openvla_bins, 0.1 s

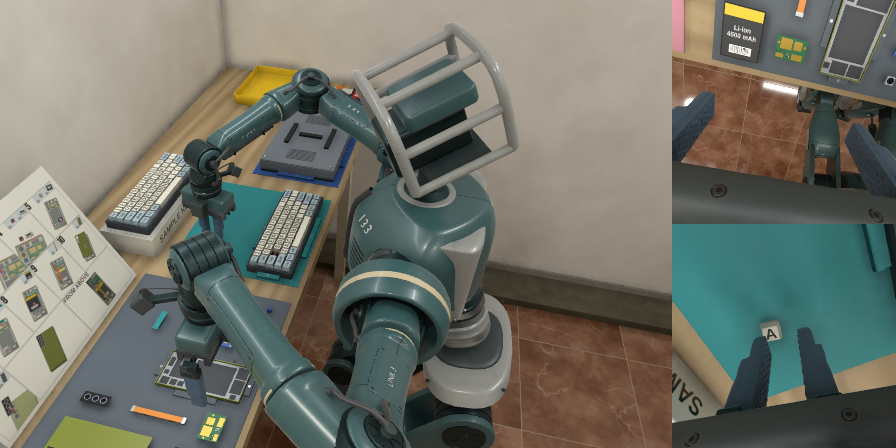R -287 21 1283, -4 77 63, 91 29 -30, 24. L -177 206 812, -4 77 64, 22 -61 76, 110. Base. Camera 887, 4 -77 -64

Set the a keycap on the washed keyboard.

126 129 130 128 128 128 56 128 128 128 128 128 128 255 128 128 128
